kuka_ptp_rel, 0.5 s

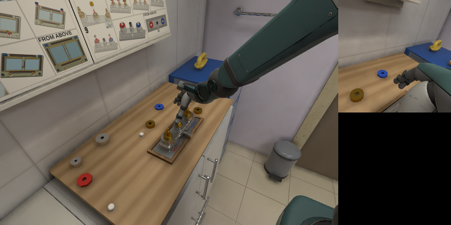R joints 29 8 131 -5 42, 512 -214 176, 42 23 -88, 48 -88 0, 96, tips 15 -11 123, 24 105 125, 7 104 126. Torso joints 582. Base. Camera 268 228 553, 43 -67 -61, -85 -52 -2

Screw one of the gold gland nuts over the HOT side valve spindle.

PTP_REL {A1 -2.33, A2 7.33, A3 -8.54, A4 4.78, A5 -11.08}
GRIP(63.8)
SET_thumb({thumb_x -0.3, thumb_y 7.5, thumb_z 0.1})
SET_index({index_x -0.4, index_y -16.5, index_z 0.2})
SET_middle({middle_x 0.0, middle_y -14.6, middle_z -0.1})
